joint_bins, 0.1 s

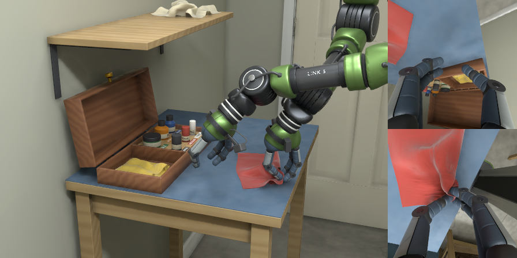R joints -74 0 73 -36 -61 -124, 238 101 27, -1 -23 -97, -88 -45 12, 0, tips 0 -7 145, 12 4 148, -12 6 147. L joints -5 -23 100 -36 -39 -89, 414 201 86, 38 -27 -89, 58 82 0, 35, tips 0 27 145, 12 -25 147, -12 -25 147. Torso joints 839. Base. Camera 92 1270 559, 30 -90 -33, -95 -31 0

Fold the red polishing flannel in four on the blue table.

128 128 128 128 128 128 0 128 128 128 128 128 128 128 128 128 128 128 128 128 128 128 70 128 128 128 128 128 128 128 128 128 128 128 128 128
